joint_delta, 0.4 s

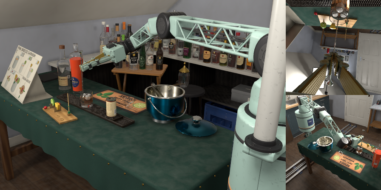R joints 20 86 30 71 93 62, 1108 -59 1006, 15 95 -28, -99 16 0, 3. Torso joints 236. Base. Camera -292 931 1470, 65 -68 -35, -72 -70 1

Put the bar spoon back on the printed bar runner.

R500497502500500501497 B500500500
